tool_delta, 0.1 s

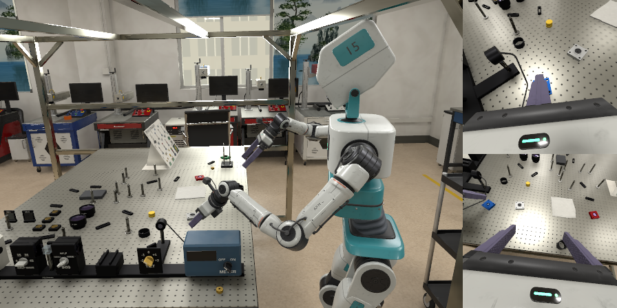R 54 508 1543, -67 74 1, 1 0 100, 128. L -175 672 1227, -59 73 34, 49 0 87, 0. Base. Camera 741, -1 29 96, 100 2 0

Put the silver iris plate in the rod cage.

R500500500500500500500 L496501504501500499540 B500500500
